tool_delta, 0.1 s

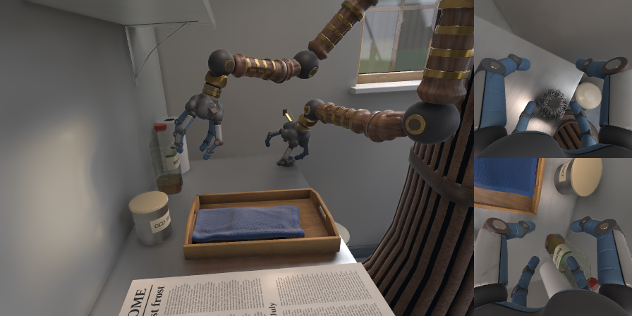R -165 295 835, -41 91 -11, -80 -30 52, 100, tips 0 -60 179, 60 0 179, 0 60 179, -60 0 179. L 187 444 1145, -33 77 55, 33 -45 83, 124, tips 0 72 179, 71 0 178, 0 -72 179, -72 0 179. Camera 504, -2 38 92, 100 6 0

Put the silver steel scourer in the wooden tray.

R500500500500500500501t500500500i500500500m500500500r500500500 L497497505500500500501t500500500i500500500m500500500r500500500
